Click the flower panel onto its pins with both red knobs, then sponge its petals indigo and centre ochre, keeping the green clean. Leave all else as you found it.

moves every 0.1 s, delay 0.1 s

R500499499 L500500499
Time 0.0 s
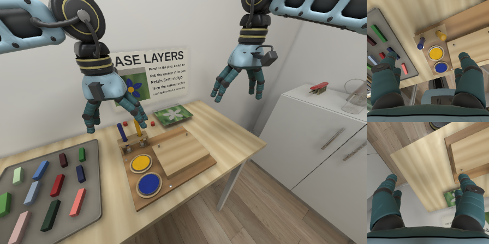C537 R540539340500600500401500484112t519434631i519566631m481566631r481434631e584505281 L455550318500600500599500516112t519566631i519434631m481434631r481566631e405510262

R500498499 L500498499
R500494499e499494501 L500494499e500494501
R500487499e499488501 L500487499e500488501
R500479499e500480501 L500479499e500480501
R500473498e499475501 L500473499e501475501
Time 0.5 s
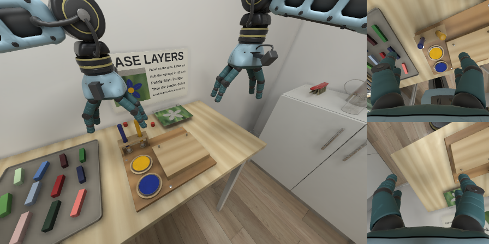C537 R540539340500600500401500484112t519434631i519566631m481566631r481434631e584505281 L455550318500600500599500516112t519566631i519434631m481434631r481566631e405510262

R500467499e497472501 L500467499e502472501
R500466499e497471501 L500466499e502471501
R500468499e498472501 L500468499e501472501
R499471499e499472501 L500471498e500472501
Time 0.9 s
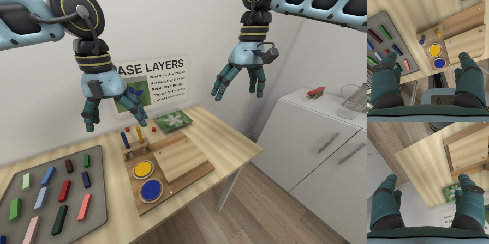C537 R540538340500600500401500484112t519434631i519566631m481566631r481434631e583505281 L455549318500600500599500516112t519566631i519434631m481434631r481566631e406510262

R499472499e499472501 L500472499e500472500
R500472499e499472501 L499472499e500472500
R500472498e499472501 L499472499e500472500
R500472498e499473501 L500472498e500473501
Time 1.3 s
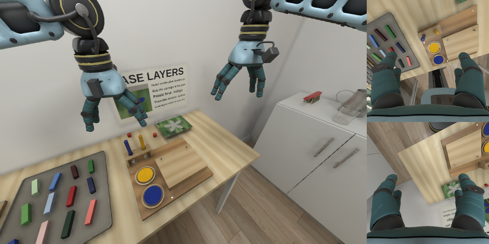C537 R540538340500600500401500484112t519434631i519566631m481566631r481434631e583504281 L455549318500600500599500516112t519566631i519434631m481434631r481566631e406509262

R500472498e499473501 L500472498e500473501
R500472499e499473501 L500473499e500473501
R500472499e499473501 L500472499e501473501
R500472499e499473501 L500472499e501473501
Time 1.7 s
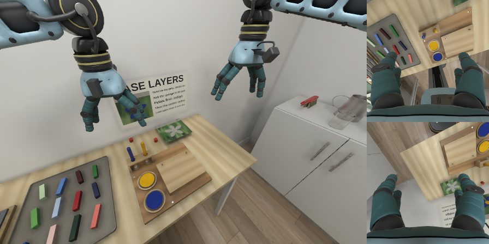C537 R540537340500600500401500484112t519434631i519566631m481566631r481434631e583505281 L455549318500600500599500516112t519566631i519434631m481434631r481566631e406510262

R500473499e499473501 L500472499e501473501
R500473499e499473501 L500473499e500473501
R500475499e500473501 L500475499e500473501
R500478499e502474501 L500479499e498474501
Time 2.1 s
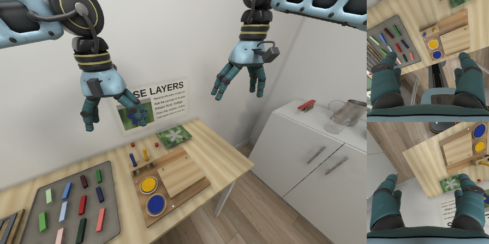C537 R540537340500600500401500484112t519434631i519566631m481566631r481434631e583504281 L455549318500600500599500516112t519566631i519434631m481434631r481566631e406509262

R500485498e502481501 L500485499e498481501
hold
hold
R500498499
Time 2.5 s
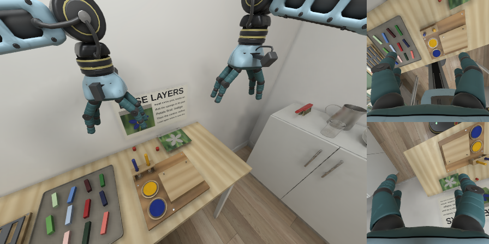C537 R540540340500600500401500484112t519434631i519566631m481566631r481434631e584505281 L455551318500600500599500516112t519566631i519434631m481434631r481566631e405510262

hold
hold
hold
B499498500
L499499498 B495491500
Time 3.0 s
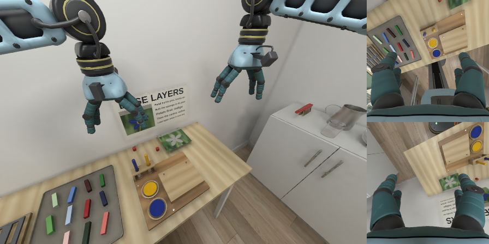C537 R540539340500600500401500484112t519434631i519566631m481566631r481434631e584505280 L455551318500600500599500516112t519566631i519434631m481434631r481566631e405510262

L500499498 B489478500
B483465500
B477454501
B474448500
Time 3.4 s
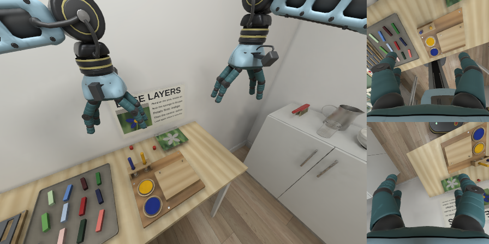C537 R541539340501600500401501484112t519434631i519566631m481566631r481434631e587505280 L455551318501600500599499516112t519566631i519434631m481434631r481566631e408510261

B473445500
B474448500
B478455501
B483466501
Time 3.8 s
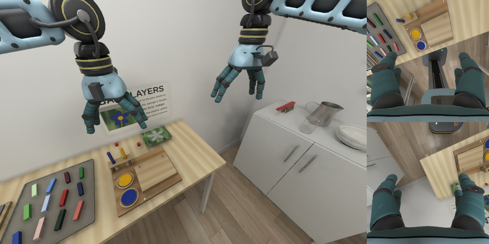C537 R540539340500600500401500484112t519434631i519566631m481566631r481434631e583505281 L455550318500600500599500516112t519566631i519434631m481434631r481566631e404510262

B489479500
hold
hold
hold
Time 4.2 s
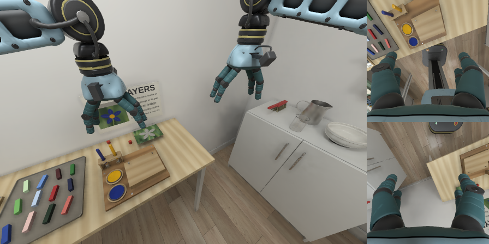C537 R539539340500600500401500484112t519434631i519566631m481566631r481434631e582505281 L454550319499600500599501516112t519566631i519434631m481434631r481566631e403510262

hold
hold
hold
hold
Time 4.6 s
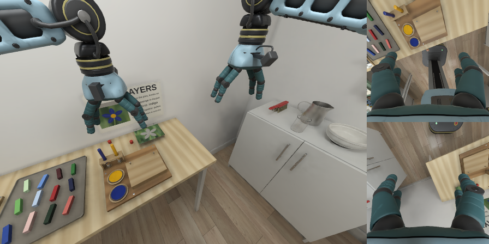C537 R540539340500600500401500484112t519434631i519566631m481566631r481434631e585505280 L455551318500600500599500516112t519566631i519434631m481434631r481566631e406510261

hold
hold
hold
hold
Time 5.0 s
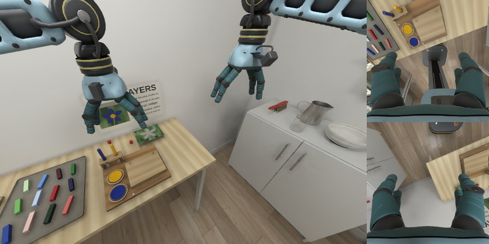C537 R540539340500600500401500484112t519434631i519566631m481566631r481434631e584505281 L455551318500600500599500516112t519566631i519434631m481434631r481566631e405510262

hold
L501500499500500499500
L505504501500501497500
L513509504501503493500
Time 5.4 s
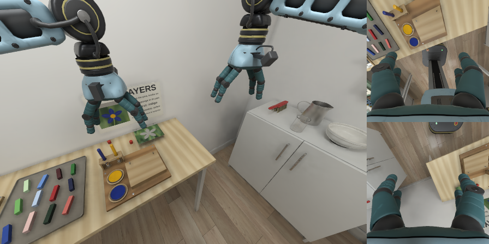C537 R540539340500600500401500484112t519434631i519566631m481566631r481434631e584505281 L455551318500600500599500516112t519566631i519434631m481434631r481566631e405510262

L523514507501505487500
L534518509502507481500
L545521511503508474500e493520514
L554522513504508469500e492525516
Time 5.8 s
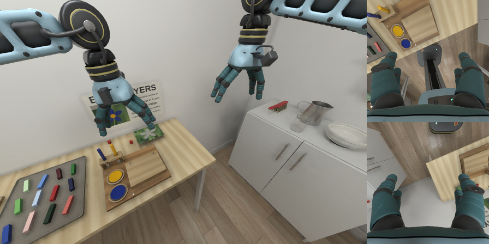C537 R540539340500600500401500484112t519434631i519566631m481566631r481434631e584505281 L461554320512599500599488511112t519566631i519434631m481434631r481566631e404513264

L562520514505507462500e490530517
L567515516506504457500e488536518
L568507518506500452500e487542518
L564498522507494449500e486548516
